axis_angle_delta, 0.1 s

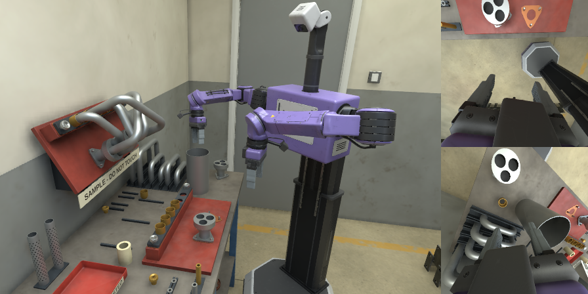R 298 -448 1014, 10 20 -97, 10 97 21, 58. L 403 71 1052, 0 0 -100, -87 -50 0, 81. Base. Camera 1061 717 1523, -57 -74 -36, -79 61 2

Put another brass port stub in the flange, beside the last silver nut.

right position: -1.8 -0.7 -5.8; rotation: -0.88 0.40 0.27 7.5
left position: 0.1 0.0 0.0
